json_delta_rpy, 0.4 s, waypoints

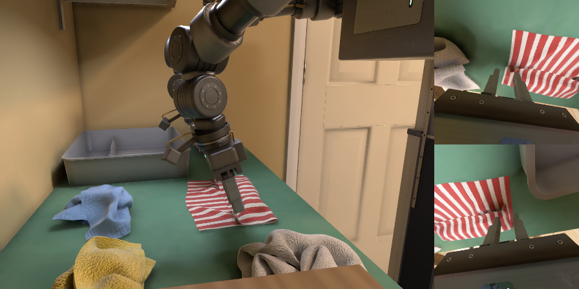R 499 -124 60, -31 -1 -95, 1 -100 0, 27. L 493 125 54, -31 0 -95, 1 -100 0, 30. Base. Camera 623 668 301, -17 -96 -24, -99 17 0

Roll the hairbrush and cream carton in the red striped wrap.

{"right": {"position": {"x": 27.4, "y": 0.8, "z": 22.5}, "rotation": {"roll": 0.4, "pitch": -14.7, "yaw": 0.0}, "grip": 0.38}, "left": {"position": {"x": 39.4, "y": -5.9, "z": 19.4}, "rotation": {"roll": 0.5, "pitch": -15.0, "yaw": -0.2}, "grip": 0.38}, "base": {"forward": 0.1, "left": 0.0, "turn_left": 0.0}}
